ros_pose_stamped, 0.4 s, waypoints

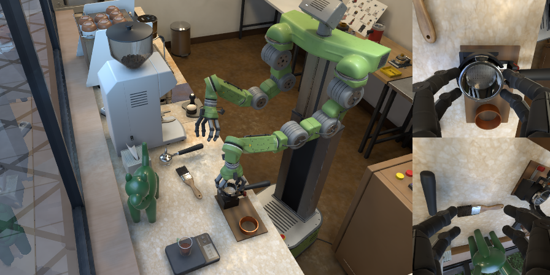R 522 -196 176, 39 31 -87, -1 94 33, 70, tips 18 -44 146, 18 43 147, -18 43 147, -18 -43 146. L 604 73 100, -1 0 -100, -94 34 1, 64, tips 18 40 146, 18 -40 146, -18 -40 146, -18 39 146. Base. Camera 1384 810 1321, -49 -57 -66, -77 64 2
right_pose: {position: {x: 0.5215, y: -0.1955, z: 0.1765}, orientation: {x: 0.030, y: 0.966, z: 0.165, w: 0.196}}
right_gripper: {position: 0.0703}
right_thumb: {thumb_x: 0.0185, thumb_y: -0.0435, thumb_z: 0.1465}
right_index: {index_x: 0.0184, index_y: 0.0427, index_z: 0.1467}
right_middle: {middle_x: -0.0184, middle_y: 0.0429, middle_z: 0.1466}
right_ring: {ring_x: -0.0184, ring_y: -0.0432, ring_z: 0.1465}
left_pose: {position: {x: 0.6045, y: 0.0726, z: 0.1005}, orientation: {x: 0.573, y: -0.820, z: -0.004, w: 0.006}}
left_gripper: {position: 0.0637}
left_thumb: {thumb_x: 0.0184, thumb_y: 0.0399, thumb_z: 0.1463}
left_index: {index_x: 0.0184, index_y: -0.0398, index_z: 0.1464}
left_middle: {middle_x: -0.0184, middle_y: -0.0397, middle_z: 0.1465}
left_ring: {ring_x: -0.0184, ring_y: 0.0394, ring_z: 0.1464}
base: {forward: 0.0000, left: 0.0000, turn_left: 0.000}

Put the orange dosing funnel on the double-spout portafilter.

right_pose: {position: {x: 0.5214, y: -0.1958, z: 0.1765}, orientation: {x: 0.030, y: 0.966, z: 0.165, w: 0.196}}
right_thumb: {thumb_x: 0.0184, thumb_y: -0.0433, thumb_z: 0.1465}
right_index: {index_x: 0.0184, index_y: 0.0430, index_z: 0.1467}
right_middle: {middle_x: -0.0184, middle_y: 0.0432, middle_z: 0.1467}
right_ring: {ring_x: -0.0184, ring_y: -0.0423, ring_z: 0.1465}
left_pose: {position: {x: 0.6081, y: 0.0905, z: 0.1385}, orientation: {x: 0.573, y: -0.820, z: -0.004, w: 0.006}}
left_gripper: {position: 0.0870}
left_thumb: {thumb_x: 0.0184, thumb_y: 0.0527, thumb_z: 0.1463}
left_index: {index_x: 0.0184, index_y: -0.0524, index_z: 0.1464}
left_middle: {middle_x: -0.0184, middle_y: -0.0524, middle_z: 0.1465}
left_ring: {ring_x: -0.0184, ring_y: 0.0526, ring_z: 0.1465}
base: {forward: 0.0001, left: 0.0000, turn_left: 0.000}
